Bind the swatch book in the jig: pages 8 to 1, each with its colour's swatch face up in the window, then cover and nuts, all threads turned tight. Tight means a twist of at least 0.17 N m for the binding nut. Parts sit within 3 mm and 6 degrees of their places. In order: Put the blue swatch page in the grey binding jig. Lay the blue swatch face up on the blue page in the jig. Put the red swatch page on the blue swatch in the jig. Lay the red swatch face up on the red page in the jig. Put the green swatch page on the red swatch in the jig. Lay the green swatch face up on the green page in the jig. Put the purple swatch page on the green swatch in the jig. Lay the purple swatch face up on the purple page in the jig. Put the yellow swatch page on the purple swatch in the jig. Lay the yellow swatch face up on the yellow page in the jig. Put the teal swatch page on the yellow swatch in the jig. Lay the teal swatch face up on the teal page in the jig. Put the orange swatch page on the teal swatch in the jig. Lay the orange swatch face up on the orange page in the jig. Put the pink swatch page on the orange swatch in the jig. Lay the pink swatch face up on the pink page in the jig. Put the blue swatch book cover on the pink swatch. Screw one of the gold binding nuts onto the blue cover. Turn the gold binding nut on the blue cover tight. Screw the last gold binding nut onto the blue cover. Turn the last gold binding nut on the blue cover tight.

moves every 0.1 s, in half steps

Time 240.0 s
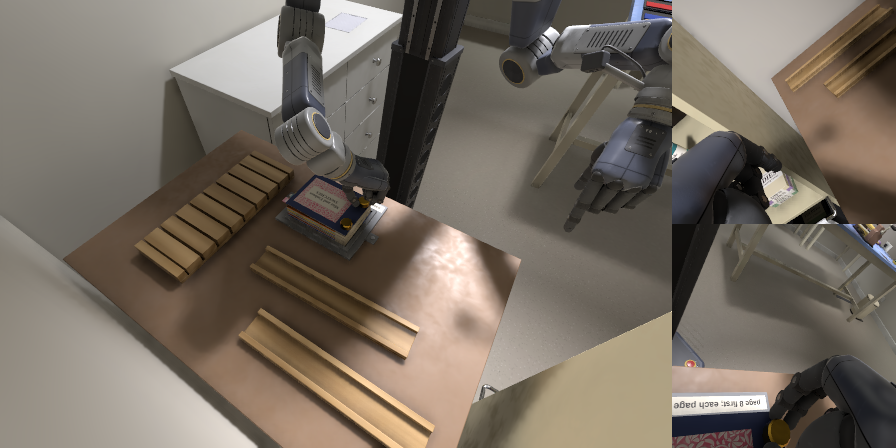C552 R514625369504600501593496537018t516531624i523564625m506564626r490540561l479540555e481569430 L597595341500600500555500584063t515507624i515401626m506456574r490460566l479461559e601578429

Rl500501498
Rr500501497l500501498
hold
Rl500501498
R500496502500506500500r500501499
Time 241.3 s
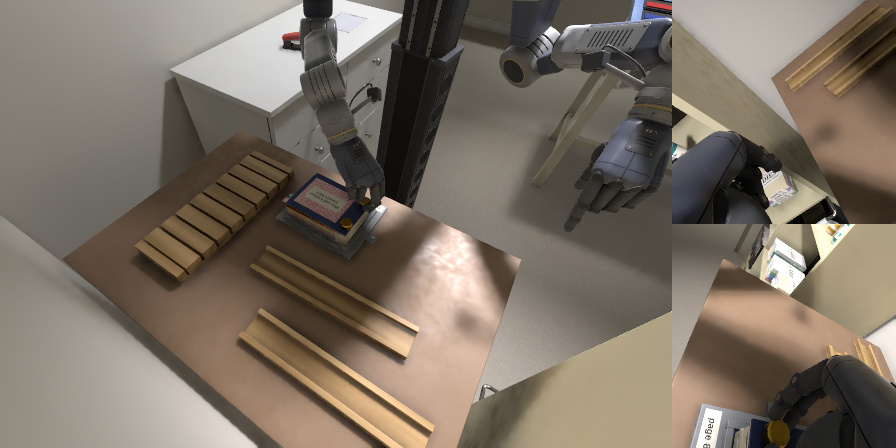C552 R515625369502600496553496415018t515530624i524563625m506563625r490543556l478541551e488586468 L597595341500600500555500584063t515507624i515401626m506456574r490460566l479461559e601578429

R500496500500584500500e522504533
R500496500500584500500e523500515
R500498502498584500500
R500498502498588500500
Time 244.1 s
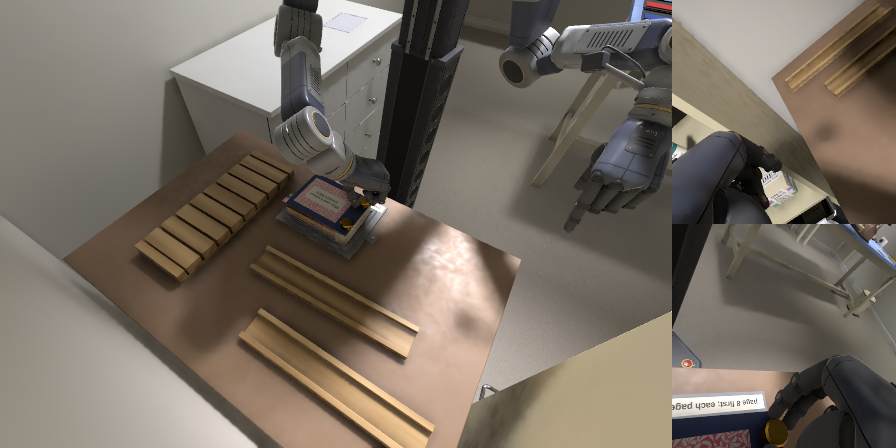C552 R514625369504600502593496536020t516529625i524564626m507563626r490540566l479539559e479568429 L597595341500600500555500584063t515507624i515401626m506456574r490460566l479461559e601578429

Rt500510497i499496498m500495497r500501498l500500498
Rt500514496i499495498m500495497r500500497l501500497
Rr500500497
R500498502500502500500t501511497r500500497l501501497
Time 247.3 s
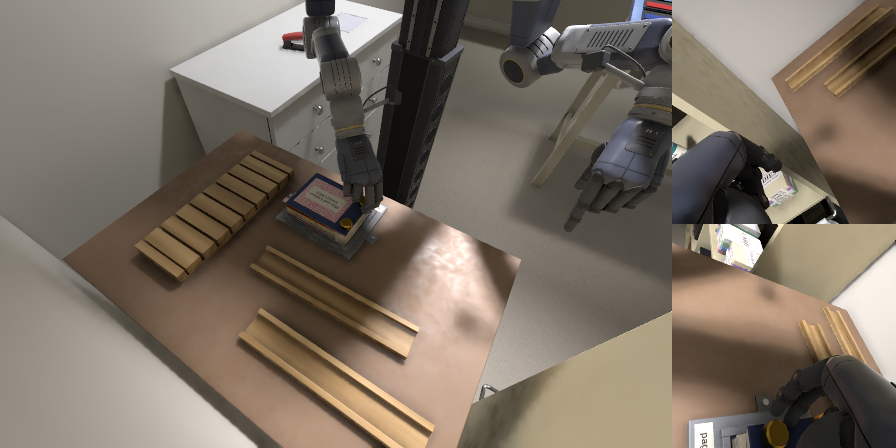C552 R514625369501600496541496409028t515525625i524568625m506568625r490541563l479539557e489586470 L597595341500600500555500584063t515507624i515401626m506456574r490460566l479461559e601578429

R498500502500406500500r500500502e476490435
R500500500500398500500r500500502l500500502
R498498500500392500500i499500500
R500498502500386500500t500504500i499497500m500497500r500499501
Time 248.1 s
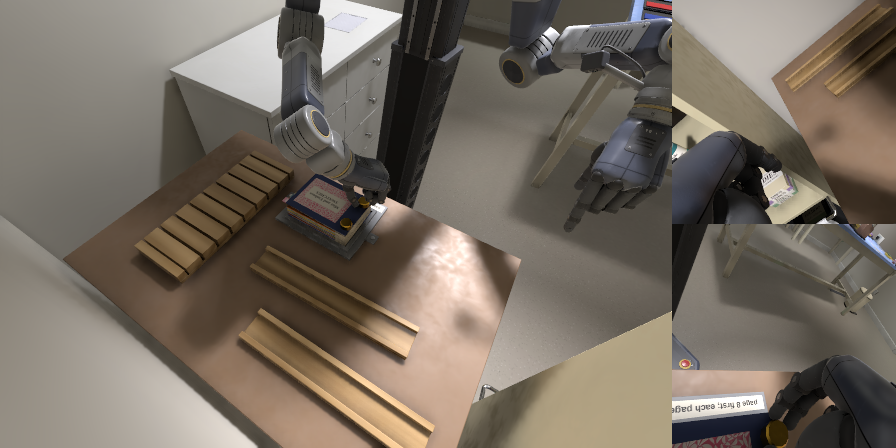C552 R514625369504600502593495535020t515529625i524564625m506564626r490540566l478539559e481569430 L597595341500600500555500584063t515507624i515401626m506456574r490460566l479461559e601578429

Rt500505499i500499500m500499499
Rt500510497i499498499m500497498r500500498l501500499
Rt501514496i499496498m500494498r500500497l501500497
Rr500500497
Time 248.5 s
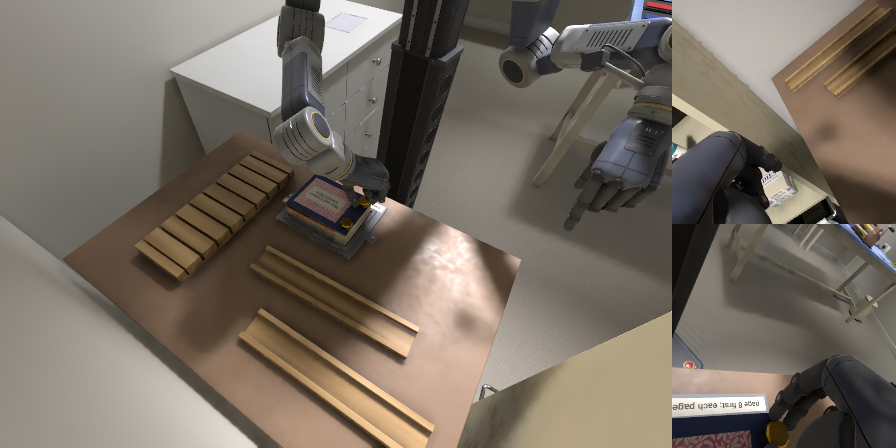C552 R514624369505600501593495537019t515530624i524564625m506564625r490540564l479539558e481569430 L597595342500600500555500584063t515507624i515401626m506456574r490460566l479461559e601578429

Rm500494498r500500497l501500497
R500500504i499495499r500500497
R500500504r500500497l500500498
Rr500500497l500500498
hold
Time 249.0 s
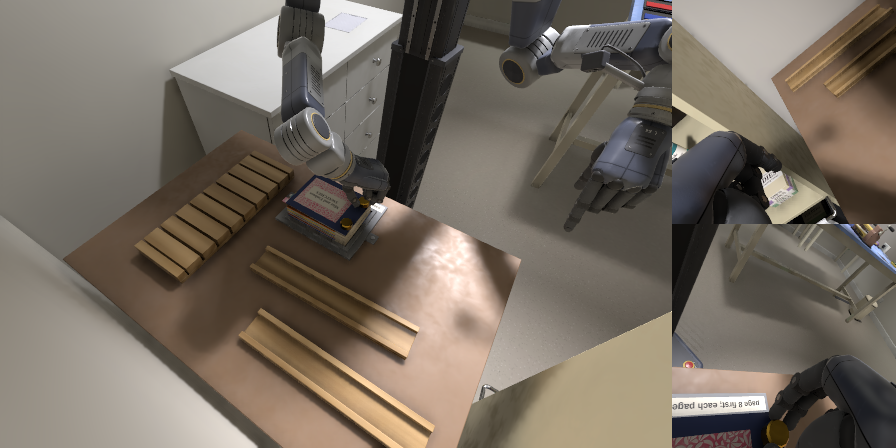C552 R514625369505600501593495537018t515531624i524564625m506563625r490540559l479540554e481569430 L597595341500600500555500584063t515507624i515401626m506456574r490460566l479461559e601578429

Rr500501498l500501498
R500500502500522502500
R500500504500568502500
R500500504498604500500i499495498r499501499l500501499
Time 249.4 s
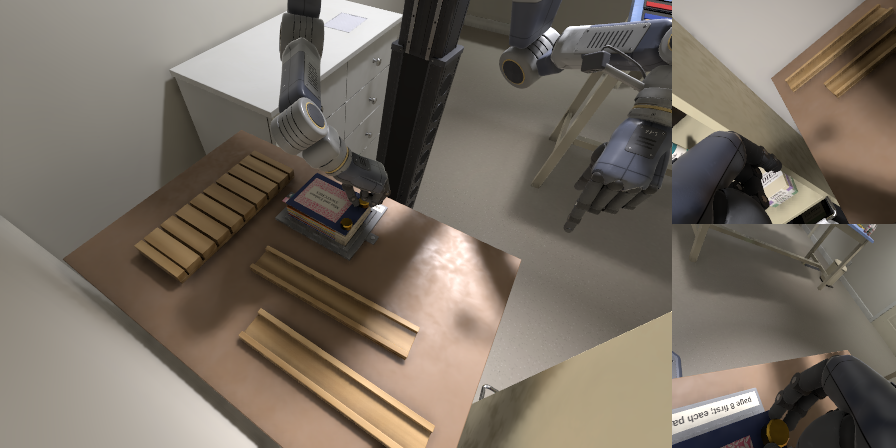C552 R514625369504600500600496504018t515531624i524564625m506563625r490541558l479541552e480574437 L597595341500600500555500584063t515507624i515401626m506456574r490460566l479461559e601578429

R500498506498616498500
R500498504500616498500
R502498504500614500500t502511497r500501499l500501499
R502496502498608500500e535520588
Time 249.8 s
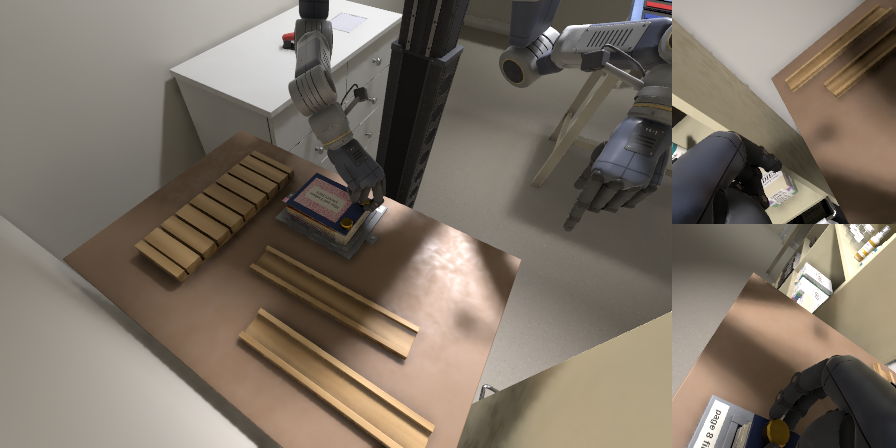C552 R514625369503600497567496426018t514531624i524564625m506563625r490542557l478542551e485585461 L597595341500600500555500584063t515507624i515401626m506456574r490460566l479461559e601578429

R502496502498596500500e536512566
R500498500498586500500t503511497r500501499e527506542
R500498500498584500500e522502525
R500496502498584500500
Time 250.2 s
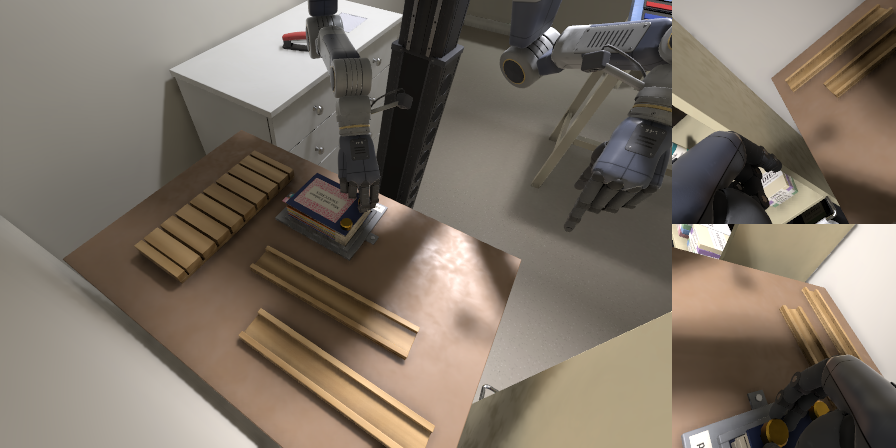C552 R514625369501600496508496400018t516531624i524564625m506563625r490543556l478542551e491587472 L597595341500600500555500584063t515507624i515401626m506456574r490460566l479461559e602578429

R502498502500584500500e523496491
R500498500500590500500
R500498500500600500500
R500498500500610500500
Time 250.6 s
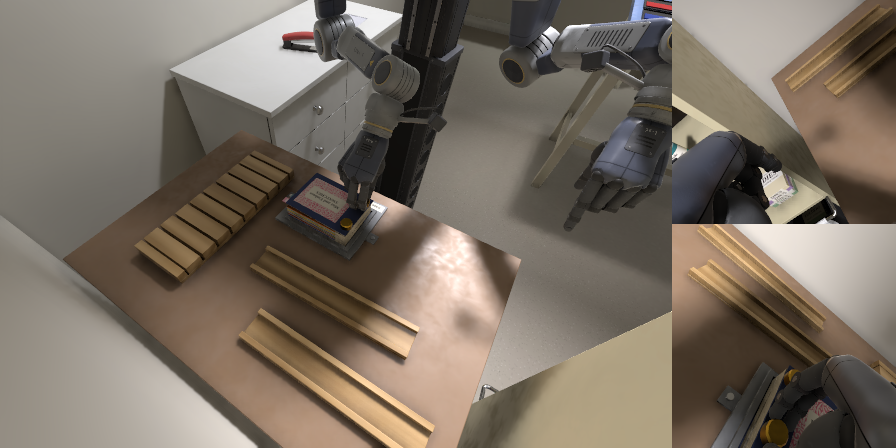C552 R514625369498600496441496420018t516531624i524564625m506562625r490543556l478542551e498585467 L597595342500600500555500584063t515507624i515401626m506456574r490460566l479461559e601578429

R500498500500614502500
R500496500500590502500t501506499i500497500m500498499e570466434
R498496500t501500500i500501500m500499500
R496498502500484500500t501499500i500502500m500501500
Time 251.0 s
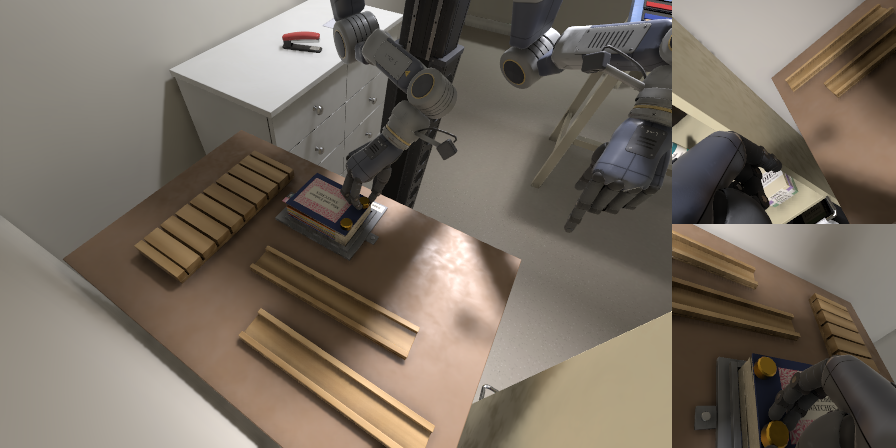C552 R515625369496600497410495456020t515529625i524564625m506563626r490543556l478542551e510580455 L597595341500600500555500584063t515507624i515401626m506456574r490460566l479461559e601578429

R496498502500430500500t501498500i500503500m500502500
R496500504502398500500t501498500i500503500m500504500
R498500504502388500500i500501500m500503500
R500500502500392500500
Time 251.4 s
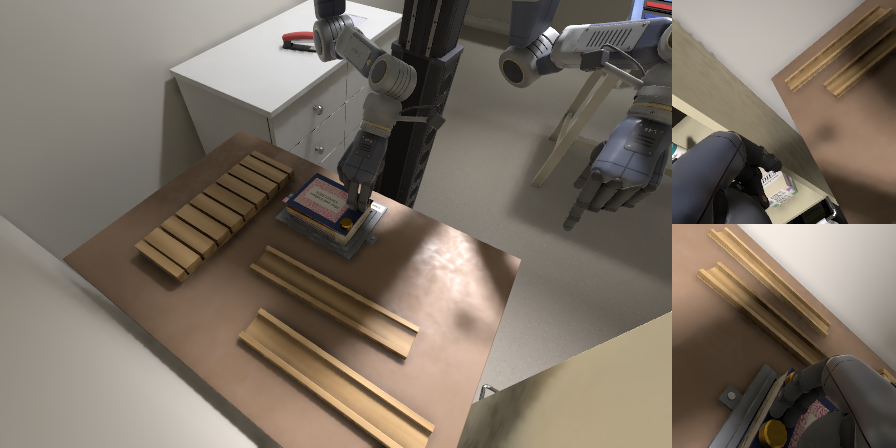C552 R514625369498600497464496407026t516526625i524567625m506567625r490543556l478542551e498586467 L596595342500600500555500584063t515507624i515401626m506456574r490460566l479461559e601578429

R500498502498404500500i500501500m500502500r500498503l500499501e452508535
R500500502498414500500t499499500r500498506l501498505
R498502502500416500500r500499505l501497505e472500500
R500500502500416498500r500500503l501498505e473498482
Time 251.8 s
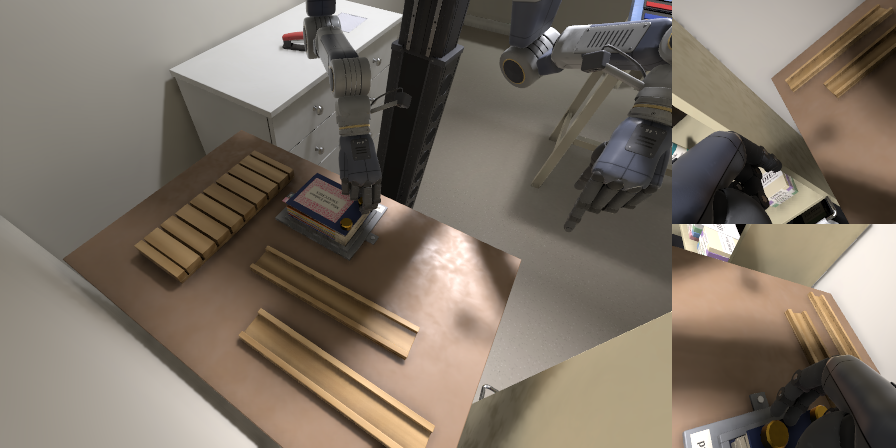C552 R514625369500600496528496404028t515526625i524568625m506568626r490541561l479539555e490587471 L597595341500600500555500584063t515507624i515401626m506456574r490460566l479461559e601578429

R496500502500414498500r500500502l500500503
R498500502500408500500r500500502l500500503
R498500502500402500500r500500502
R498500500500396498500r500500502
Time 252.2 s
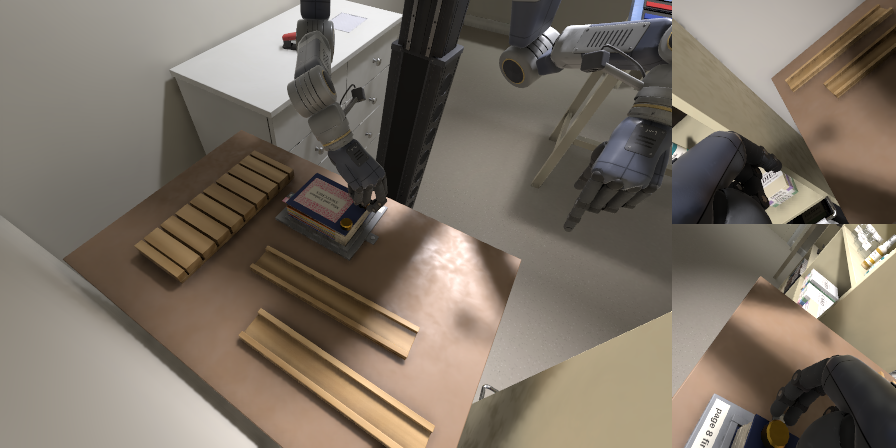C552 R514625369503600497584496445028t515526625i524568625m506569626r490541564l478539559e486585460 L597595341500600500555500584063t515507624i515401626m506456574r490460566l479461559e601578429

R498498500500388500500r500500502
R498500502500384500500t500506500i500496501m500494500r500500502l500500501
R498500502502382500500
R498498502502410500500t499506500i500495500m500494500
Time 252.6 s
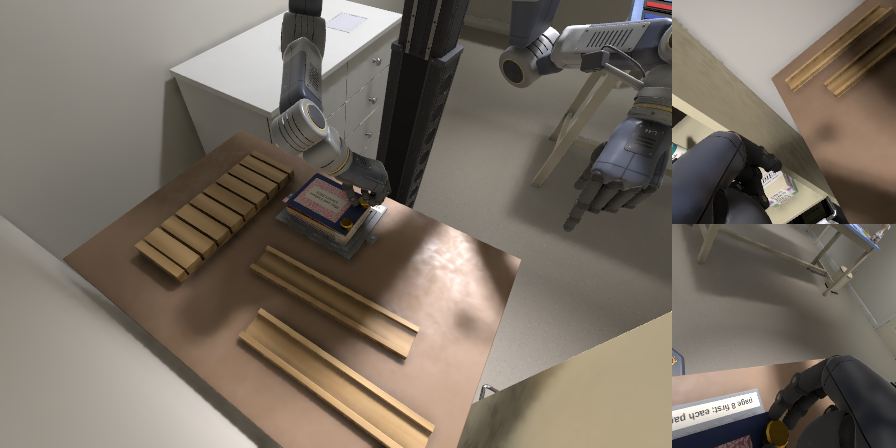C552 R514625369504600501596496527020t516529625i524565626m506564626r490541566l478539560e481573435 L597595341500600500555500584063t515507624i515401626m506456574r490460566l479461559e601578429

R498498504500458500500t499500500i500493500
R498498504500488500500t499504499i499496499m500498499
R498498506t500509497i499495498m500496498r500500498l501500498
R498498504t501514496i499494497m500494497r500500497
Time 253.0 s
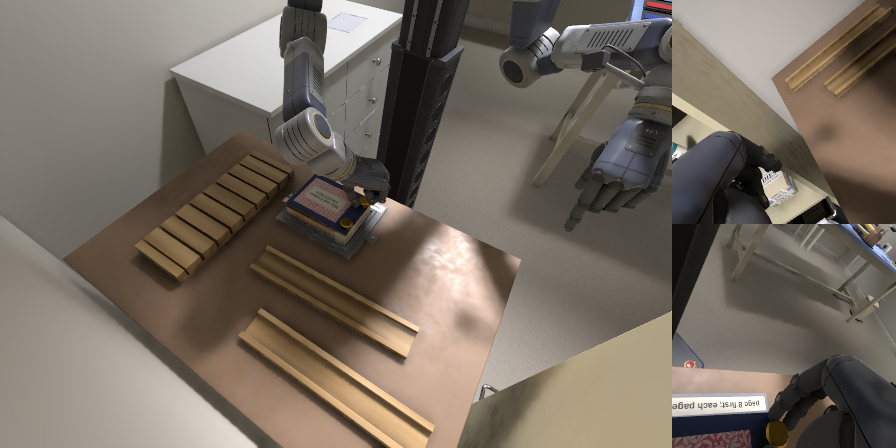C552 R514625369504600501593496537019t515530625i524563626m506563626r490541565l479539559e482569430 L597595341500600500555500584063t515507624i515401626m506456574r490460566l479461559e601578429

R498498502500528500500l501501497
R500498502500574500500r500500497
R500498504500606500500r500500497l501500498
R500498506500616500500t502512497i498493498l500500498
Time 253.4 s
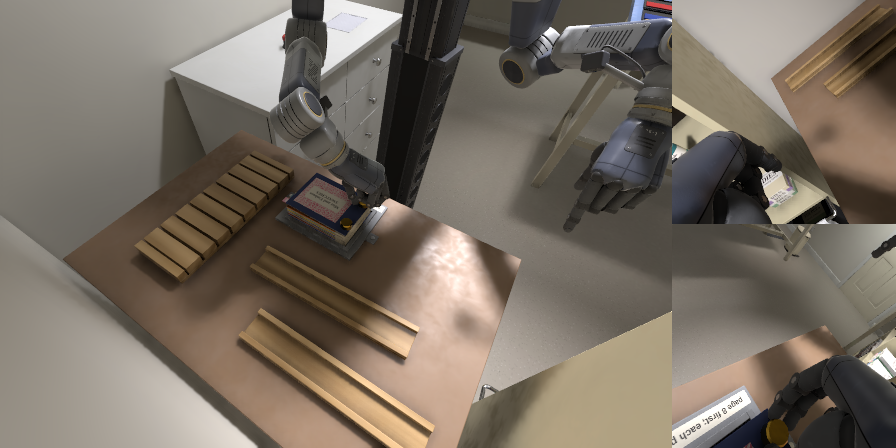C552 R514625369504600499598496479018t515531624i525563625m507563625r490541561l479540556e482578444 L596595341500600500555500584063t515507624i515401626m506456574r490460566l479461559e601578429

R500498504498616500500t503512497r500500497l500500498
R502498502498612500500
R502498502498606498500r500501497l500501498e529518584
R502498502498596498500e530510564
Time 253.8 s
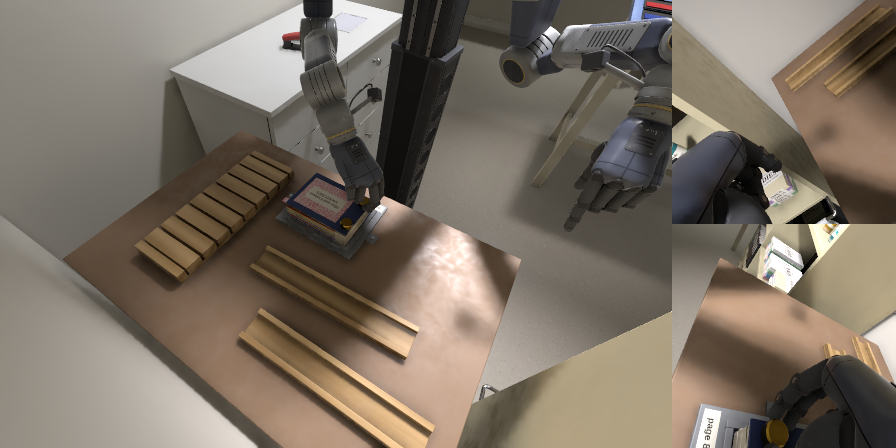C552 R514625369502600496551496414018t515531624i524563626m507563625r490541558l479540553e488586466 L597595341500600500555500584063t515507624i515401626m506456574r490460566l479461559e601578429

R502498502498586500500
R502498500500584500500r499501498l500501498e519502523
R502498500500584500500e528500506
R502498502498584500500
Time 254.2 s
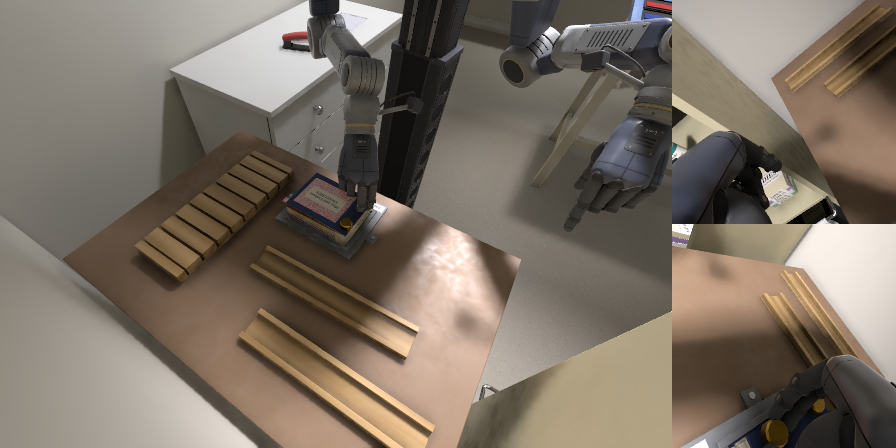C552 R514625369500600496490496401018t515530625i524563626m507563625r490542556l478542551e493586472 L597595341500600500555500584063t515507624i515401626m506456574r490460566l479461559e601578429

R500498500498592500500
R500498500500602500500
R500498500500608500500e570478434
R500498498500614500500t503512496i499494498r500501500
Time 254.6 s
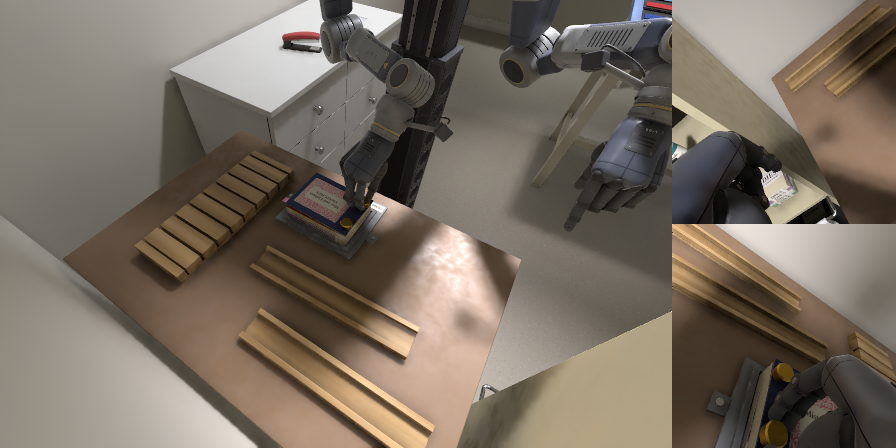C552 R515625369497600497424496436018t515530625i524563625m507562625r490542556l478542551e502584463 L597595342500600500555500584063t515507624i515401626m506456574r490460566l479461559e601578429

R500498500500586500500t502506498i500497499m500498499
Rt501500500i500501500m500501500r500499500
R498498502502478502500t500499500i500503500m500502500r500499500
R498500502502424500500t500498500i500504500m500503500
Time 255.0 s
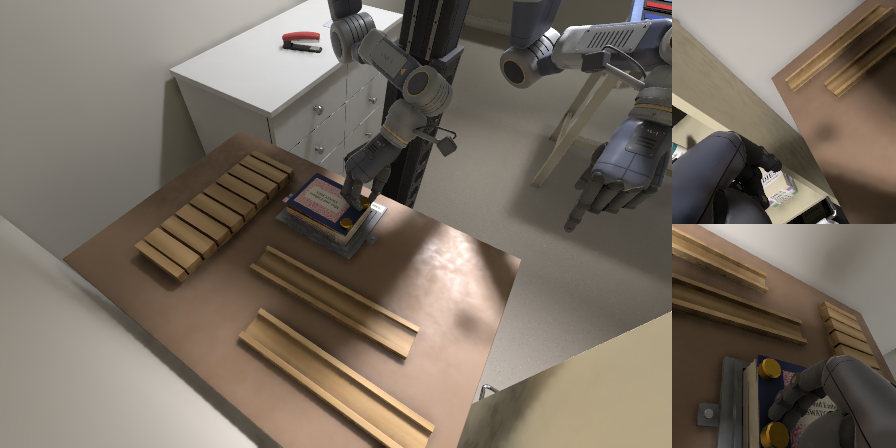C552 R515625369496600497417496444022t515527625i524564625m507564625r490542556l478542551e509581457 L597595341500600500555500584063t515507624i515401626m506456574r490460566l479461559e601578429

R496500504500396500500t500497500i500505500m500504500
R496500506500388500500t500497500
R498500504500394500500t500497500
R500500500498406500500t500499500m500501500r500499502l500499501e454506531
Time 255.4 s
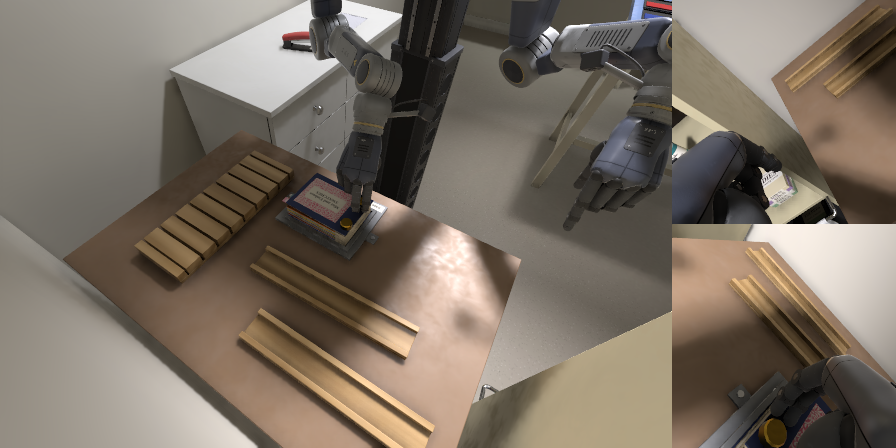C552 R514625369499600496483496402029t515524625i524569625m507568625r490542556l478542551e495586470 L596595342500600500555500584063t515507624i515401626m506456574r490460566l479461559e601578429

R502500500498412500500r500499506l501498505
R500500502500416500500t500501500r500499505l500499504e474500498
R500500504500416500500t499501500l500499503e473500480
R496500502500416498500r500500502l500500502
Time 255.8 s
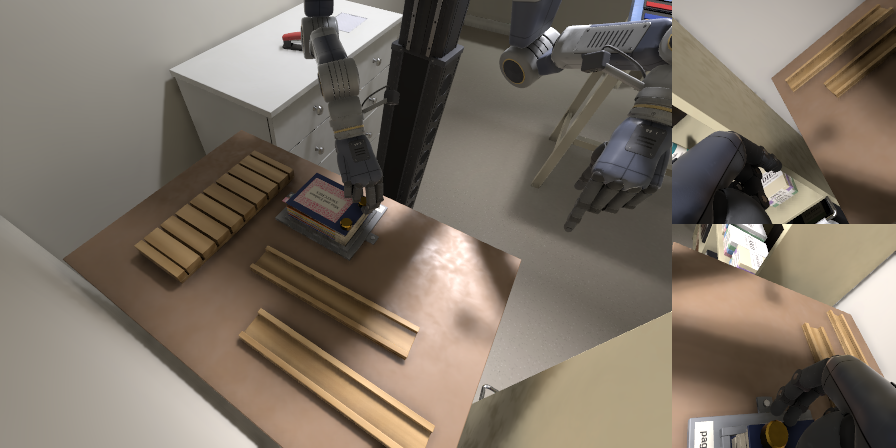C552 R514625369501600496545496411028t516525625i524569625m507568625r490540561l478540556e488586470 L597595341500600500555500584063t515507624i515401626m506456574r490460566l479461559e601578429

R498500502500408498500r500500502
R498500502500402500500r500500502l501500502
R498500500500394500500r500500502
R500500500502386500500t500501500m500499500r500500503l501499503
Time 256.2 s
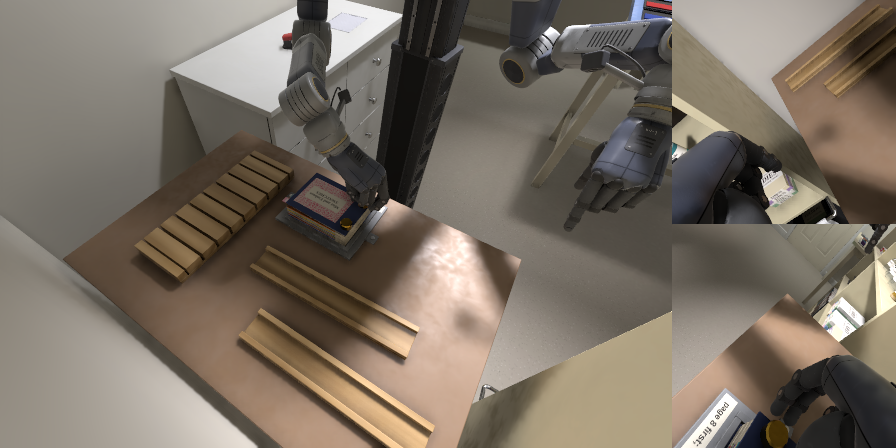C552 R514625369503600498594496466028t516526625i524569625m507568625r490540564l479540558e484583454 L597595341500600500555500584063t515507624i515401626m506456574r490460566l479461559e601578429

R498500502502384500500t499506500i500495500m500495500
R498500502502384500500l500500501
R498498502502414498500t499505500i500495500m500495500
R498498504502460498500t499499500i500495500m500499500
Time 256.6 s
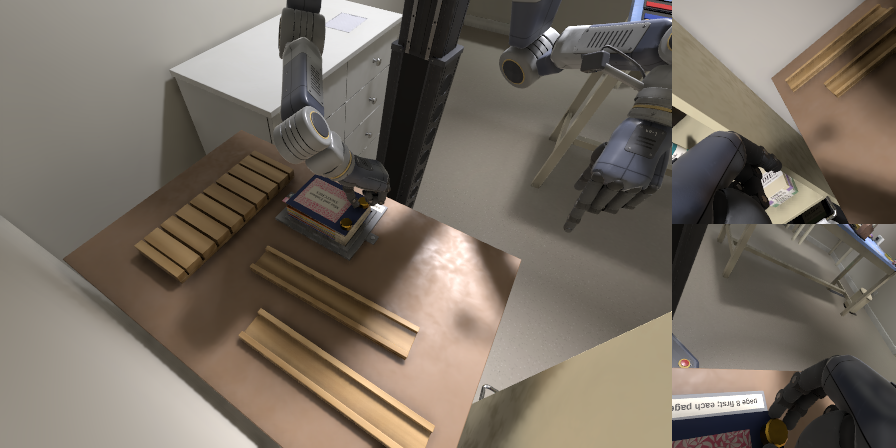C552 R514625368505600501593495535020t516530625i524565626m507564626r490540566l479539560e481570431 L597595341500600500555500584063t515507624i515401626m506456574r490460566l479461559e601578429

R500498506500490500500t500504499i499497499m500498499
Rt500509497i499496498m500496498r500500498l500500498
Rt501514496i499496498m500495498r500500497l501500497
R498500502500530500500r500500497
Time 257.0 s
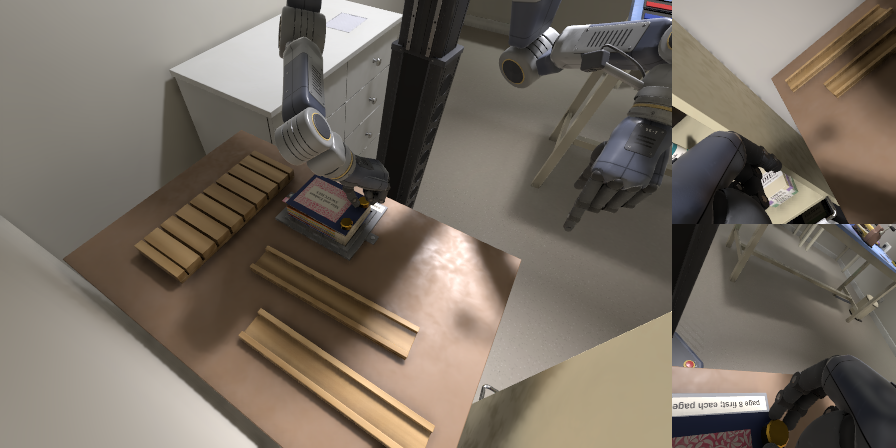C552 R514625369504600501594496534018t516531624i524564625m507564625r490540564l479539557e481569430 L597595341500600500555500584063t515507624i515401626m506456574r490460566l479461559e601578429

R500500502500578500500t501512497i499495499m499494498r500500497l501501497
R500500504500608500500r500500497
R500500506500618500500r500500497l500500498
R500500504500618500500t503511497m500495498r500500497l500500498
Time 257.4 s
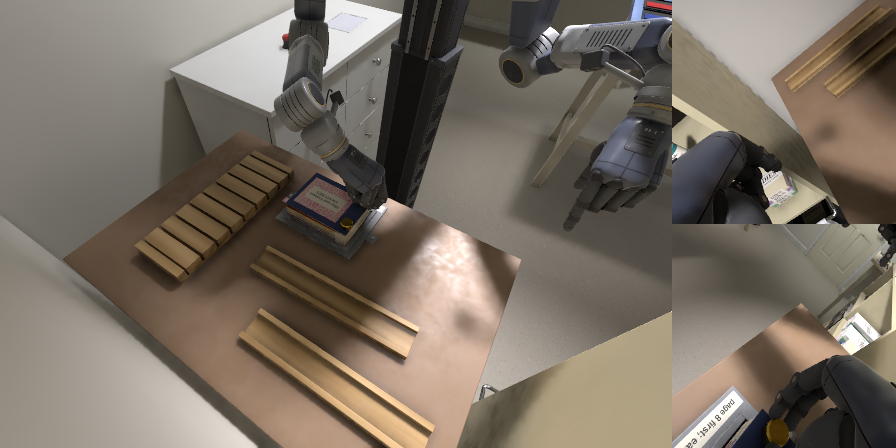C552 R514625369503600498590496457017t514531624i524564625m506563625r490540560l479540554e483582451 L597595342500600500555500584063t515507624i515401626m506456574r490460566l479461559e601578429

R502498502498614498500
R502498502498606498500r500501497l500501498e531518586
R502498502498594500500e532510562
R502498502498586500500e524504541
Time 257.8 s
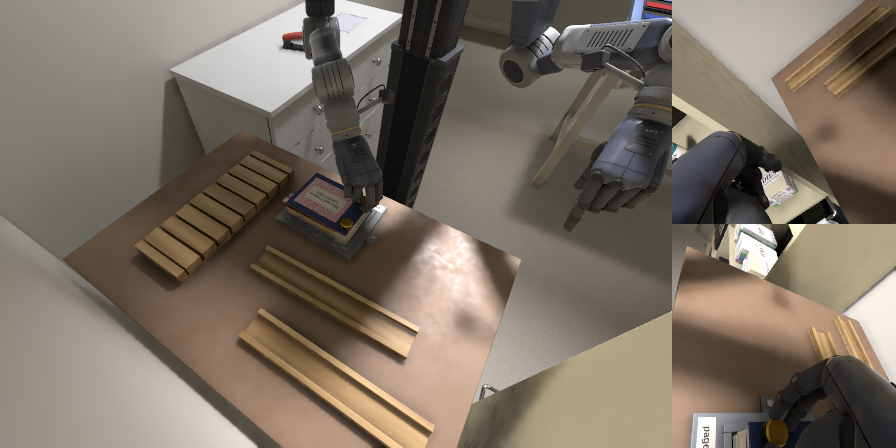C552 R514625369502600496536496407018t515531624i524564625m506563625r490541557l478541552e489586469 L597595341500600500555500584063t515507624i515401626m506456574r490460566l479461559e601578429

R502498500498584500500r500501499l500501499e521502523
R502498500498584500500
R502498500498586500500e525498488
R500500500500592500500i499494498r499501499l500500499
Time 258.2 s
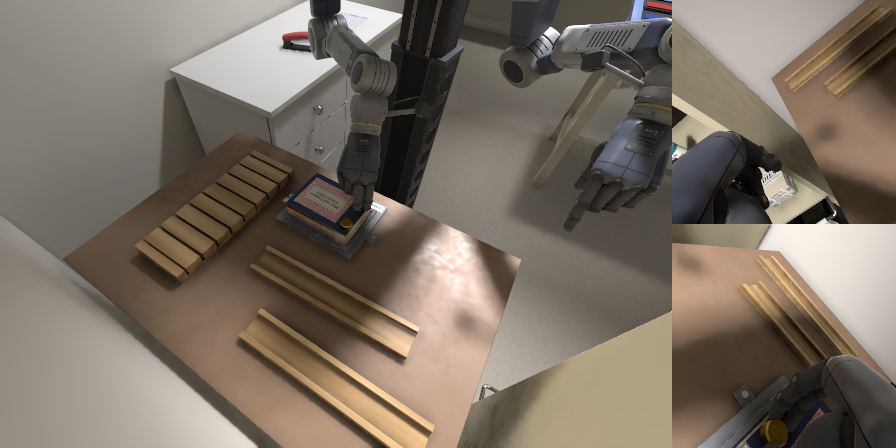C552 R514625369500600496473496404018t515531624i524564625m506563625r490542557l478542551e494586471 L597595341500600500555500584063t515507624i515401626m506456574r490460566l479461559e601578429

R502500500500598502500
R500498498500606502500
R500500498500614502500t504511497i499495499r500501500
R500498500500586502500t503506499i499498500m500498500
